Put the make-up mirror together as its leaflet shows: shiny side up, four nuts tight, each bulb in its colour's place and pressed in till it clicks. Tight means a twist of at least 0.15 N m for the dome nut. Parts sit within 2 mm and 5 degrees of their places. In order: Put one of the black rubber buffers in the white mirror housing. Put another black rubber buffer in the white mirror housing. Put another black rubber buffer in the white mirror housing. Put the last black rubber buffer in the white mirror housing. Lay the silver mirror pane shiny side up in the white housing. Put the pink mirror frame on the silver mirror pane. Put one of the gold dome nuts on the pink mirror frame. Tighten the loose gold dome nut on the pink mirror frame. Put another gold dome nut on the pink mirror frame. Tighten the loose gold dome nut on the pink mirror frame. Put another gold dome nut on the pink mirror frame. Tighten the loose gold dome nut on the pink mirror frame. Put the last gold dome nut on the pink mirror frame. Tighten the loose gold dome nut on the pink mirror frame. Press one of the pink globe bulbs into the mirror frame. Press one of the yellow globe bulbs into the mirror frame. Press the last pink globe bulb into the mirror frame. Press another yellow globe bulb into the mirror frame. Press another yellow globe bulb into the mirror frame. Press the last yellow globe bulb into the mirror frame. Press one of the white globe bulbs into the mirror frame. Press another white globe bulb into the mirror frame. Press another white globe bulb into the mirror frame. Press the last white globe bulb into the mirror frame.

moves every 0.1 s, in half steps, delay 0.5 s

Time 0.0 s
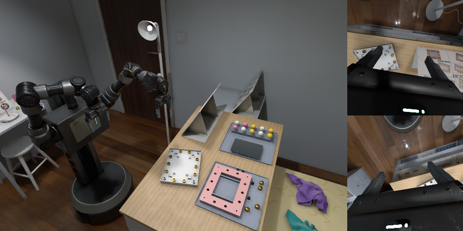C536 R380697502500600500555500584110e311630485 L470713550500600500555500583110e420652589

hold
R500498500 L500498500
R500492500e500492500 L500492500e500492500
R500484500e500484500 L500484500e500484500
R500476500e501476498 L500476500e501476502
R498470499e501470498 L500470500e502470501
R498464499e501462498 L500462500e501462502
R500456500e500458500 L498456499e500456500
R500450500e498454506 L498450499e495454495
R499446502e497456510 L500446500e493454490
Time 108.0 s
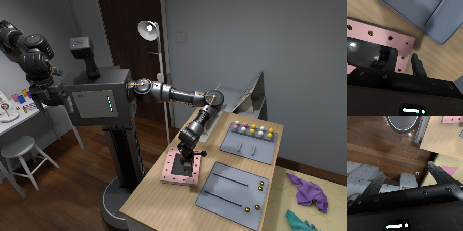C536 R371627437500600500600500499110e319559484 L511754454510599502485503401034e541659492

L618502488498496479500
L618502488498494479500
L619500490498494479500e499502489
L618502494496494478500e498500491
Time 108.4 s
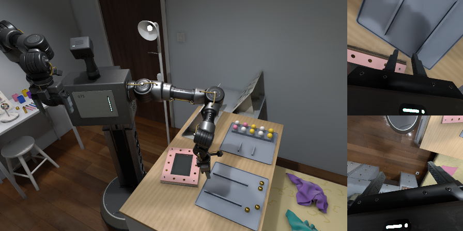C536 R371627437500600500600500499110e319559484 L539753450523597503490505401034e543657497

L620502497496494476500
L618504502496494476500
L617506504497494474500
L616510508495496474500
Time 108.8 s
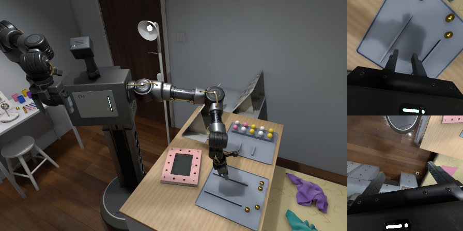C536 R371627437500600500600500499110e319560484 L564753447536593503495505400034e542657496

L607516510494496476500
L586516512496496478500
L558516508498498485500
L532508505498500491500
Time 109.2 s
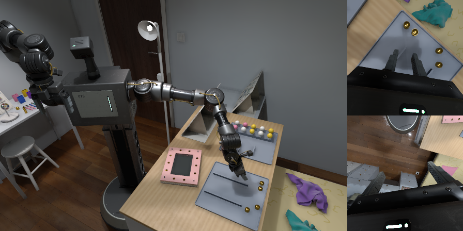C536 R371627437500600500600500499110e318559484 L588754447550587503500504400034e542659493

L510504501499500496500
L500500500
hold
L498502499
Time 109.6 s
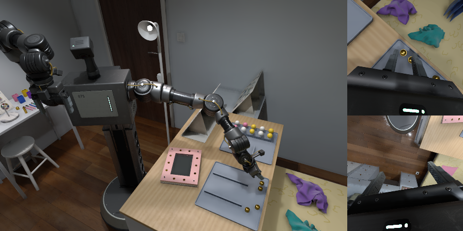C536 R371627437500600500600500499110e318559484 L609757449562578503504501400034e540665489

L499520498
L499538498
L499554498
L501558498
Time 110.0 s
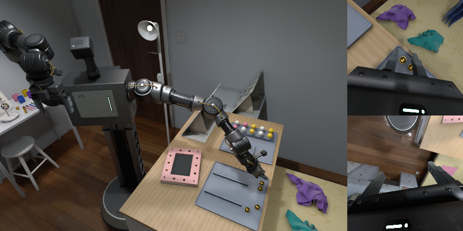C536 R371627437500600500600500499110e319559484 L611758449564577503504501400034e539666488

L499554498
L498542499
L498522501
hold
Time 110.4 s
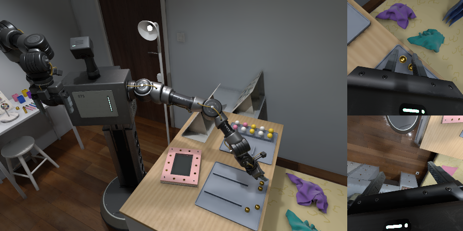C536 R371627437500600500600500499110e319559484 L611763449564577503504501400034e537671485

hold
L500498500498500499478
hold
L500500500500500500500
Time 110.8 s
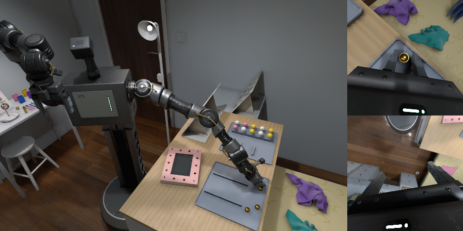C536 R371627436500600500600500499110e319559484 L611774449564577503504501400034e533679480

hold
hold
hold
L500482500
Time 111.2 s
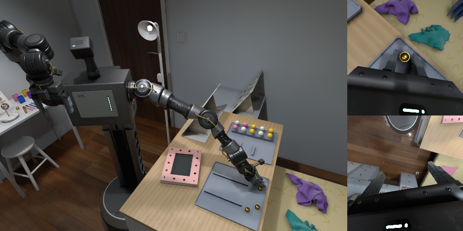C536 R371627437500600500600500499110e319559484 L611774449564576502504500400027e533679481

L500462500
L501442502e525444522
L499436502
L499442502
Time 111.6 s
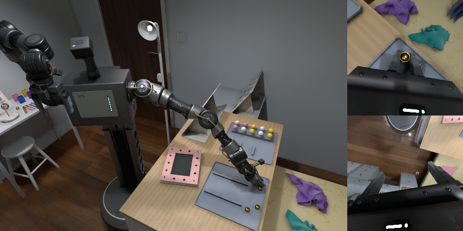C536 R371627437500600500600500499110e319559484 L611774449564576502504500400022e533679481

L500458500
L500480500
L501494498
hold
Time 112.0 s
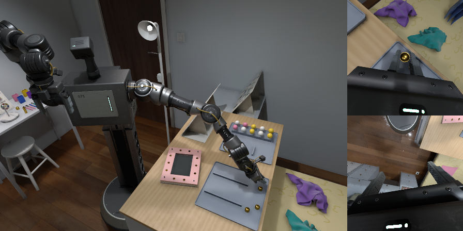C536 R371627437500600500600500499110e319559484 L611765449564576502504500400022e536673484

hold
L498498501
R498492501e500492500 L498492501e500492500
R499480502e500480500 L500478500e501480498
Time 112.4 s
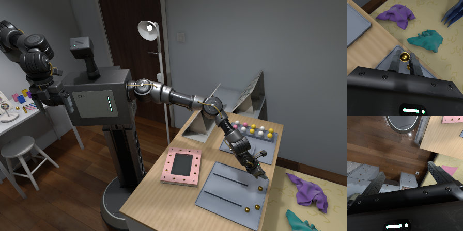C536 R371627437500600500600500499110e319560485 L611758449564576502504500400022e539665488

R500464500e500466500 L500464500e501466498
R500452500e503456503 L499452502e501456502
R498444499e506452508 L499442502e503448505
R498448501e505454505 L500446500e501450502
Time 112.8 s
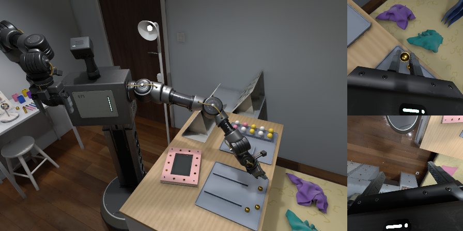C536 R371626437500600500600500499110e319559485 L611758449564576502504500400022e539665488

R499456502e502456501 L500454500e500456500
R500460500e499458498 L498460499e499460498
R501460498e499458498 L500460500e500460500
R498456499e500456500 L500456500e500456500
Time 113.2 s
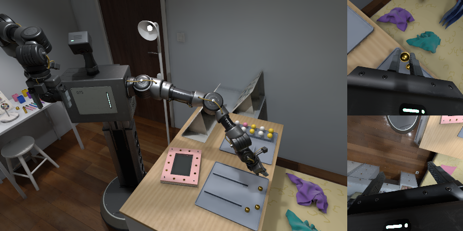C536 R371618436500600500600500499110e319553485 L611750449564577503504500400022e539659488

R498456501e500456500 L500454500e500456500
R499458502e500458500 L498456499e501458498
R500458500e500458500 L499456502e500458500
R500460500e499458498 L500460500e499460498
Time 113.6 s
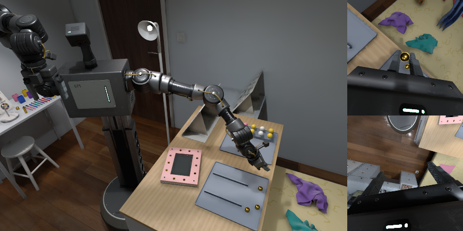C536 R371609437500600500600500499110e319544486 L611740449564577502504500400022e540649488

R500468500e494460492 L500468500e498466493
R498482499e494472492 L498482499e496478493
hold
hold
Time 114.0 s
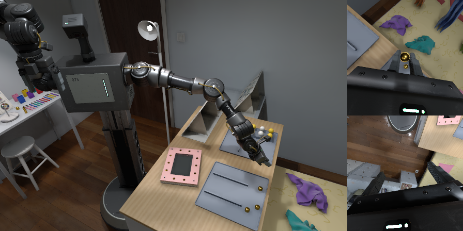C536 R371599437500600500600500499110e320533486 L611730449564576502504500400022e540638488

hold
hold
L497500503500498500500
L476504512499492504500
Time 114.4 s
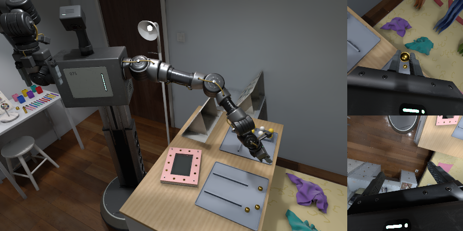C536 R371594437500600500600500499110e319527484 L611725449564576503504500400022e539633487

L452510522496484505500
L427516535496476507500
L408520546495468511500
R499500502 L400522551497464512500
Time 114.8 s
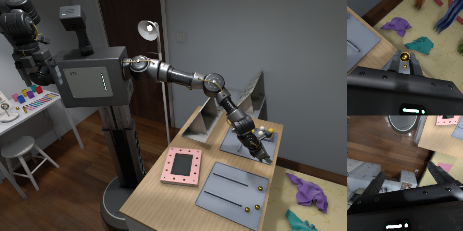C536 R371594437500600500600500499110e319527485 L611726449564576503504500400022e539633488

L396524551497464512500
L396524551497462510500
L393524553497462510500
L394524551500462508500
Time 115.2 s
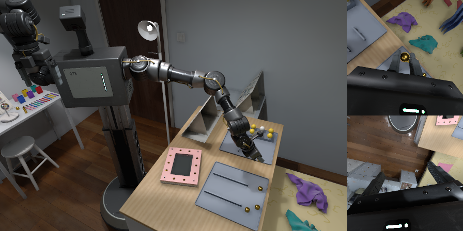C536 R371594436500600500600500499110e319527485 L599728454560579509517498401022e540631491

L393524553500460508500
L393524553500460506500
L393524553500460506500
L393524553503462505500e491518479
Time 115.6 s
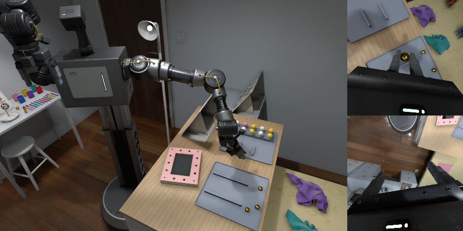C536 R371594437500600500600500499110e319527485 L575734466550584522545497411022e541631493

L392524552503460503500
L392522550505460504500
L394522551505462504500
L395524549506462502500
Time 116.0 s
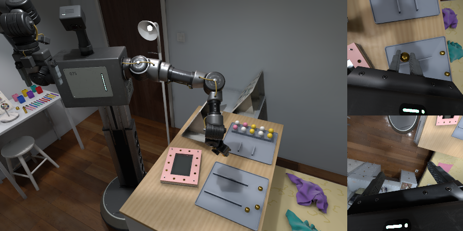C536 R371594437500600500600500499110e319527485 L556738476540586532565498424022e540633492

L392524550506460500500e483530472
L394522551508462500500e482528470
L392520550508462500500
L394520551511462499500
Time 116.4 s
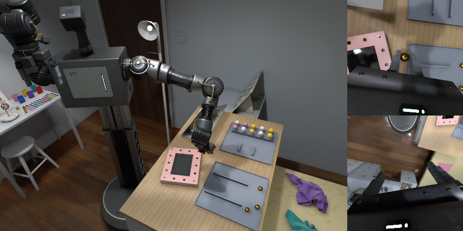C536 R371594437500600500600500499110e319527485 L532743488526586544585501448022e538639488

L392522550511462499500
L395520549511464497500
L402518545511466497500
L421514536509472498500
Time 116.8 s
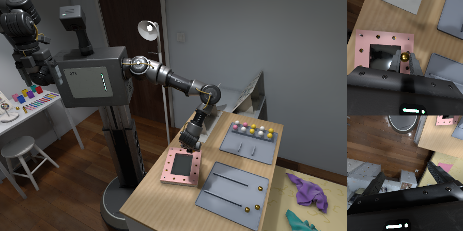C536 R371594437500600500600500499110e319527485 L510748498513583554596502473022e534646483

L445510526507480498500
L469506514504490499500
hold
hold
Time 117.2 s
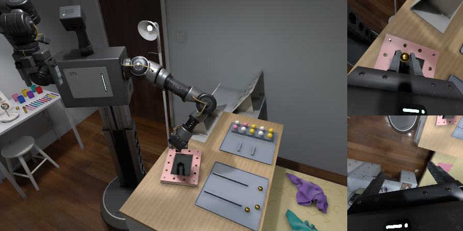C536 R371594437500600500600500499110e319527485 L490752507502579561600501496022e530654480

L500500500
L499502502
L499508516
L499516531
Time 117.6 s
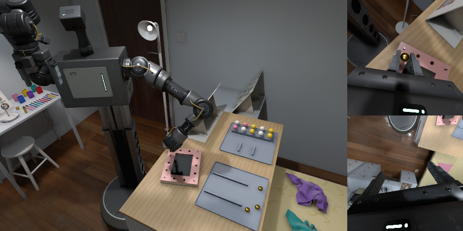C536 R371594437500600500600500499110e319527485 L480754512495576564600500507022e526660479

L498526543
L498534545
L497536532
L498534514
L499522502
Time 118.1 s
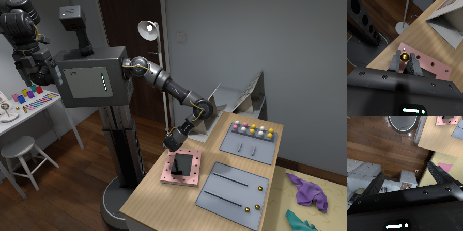C536 R371594436500600500600500499110e319527485 L480756515495576564600500507022e526662481

L498510499
L500506500e498500493
L500508500
L500510500
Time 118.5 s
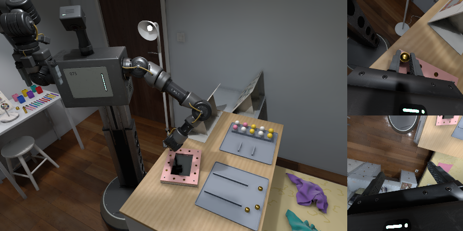C536 R371594437500600500600500499110e319527485 L480763522495576564600500507022e525666484

L500512500
hold
hold
hold
